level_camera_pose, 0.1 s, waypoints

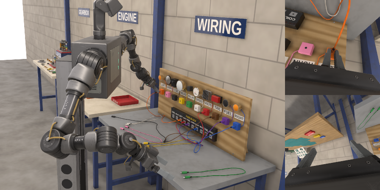R 116 632 1152, 82 57 12, -14 0 99, 110. L 132 654 2445, 60 73 33, -48 0 88, 12. Base. Camera 865, 1 27 96, 100 -3 0
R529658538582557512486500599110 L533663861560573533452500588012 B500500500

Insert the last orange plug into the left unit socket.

R529658538582556512486499599110 L538663864561572533452500588000
